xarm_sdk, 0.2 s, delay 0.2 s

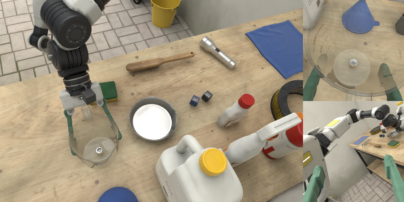R 484 -55 311, -41 91 -7, 85 36 -38, 124. L 658 637 53, 49 47 -73, 69 -72 0, 108. Camera 813 796 655, -49 -9 -87, -36 93 10
right.set_servo_cartesian([484.1, -54.7, 311.3, -100.5, -67.4, 34.1])
right.set_gripper_position(850)
left.set_servo_cartesian([658.2, 636.6, 53.2, -179.8, -43.0, 43.6])
left.set_gripper_position(739)

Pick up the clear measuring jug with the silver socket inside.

right.set_servo_cartesian([484.0, -55.0, 311.4, -100.5, -67.5, 34.1])
left.set_servo_cartesian([658.1, 636.2, 108.6, -179.9, -43.1, 43.6])
left.set_gripper_position(672)
